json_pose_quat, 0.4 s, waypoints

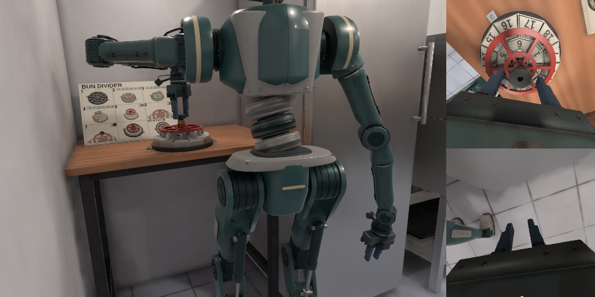R 77 -428 442, 24 2 -97, 7 -100 0, 30. L 383 248 1004, 0 0 -100, 81 -58 0, 67. Base. Camera -830 315 1131, 96 -18 -22, -20 -98 -4
{"right": {"position": [0.077, -0.428, 0.442], "rotation": [0.006, -0.992, -0.034, -0.123], "gripper": 0.030}, "left": {"position": [0.383, 0.248, 1.004], "rotation": [0.002, 0.889, 0.458, -0.002], "gripper": 0.067}, "base": [0.000, 0.000, 0.000]}

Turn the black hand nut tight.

{"right": {"position": [0.077, -0.427, 0.442], "rotation": [0.012, -0.991, -0.038, -0.127]}, "left": {"position": [0.384, 0.248, 1.005], "rotation": [-0.002, 0.620, 0.785, -0.002], "gripper": 0.059}}
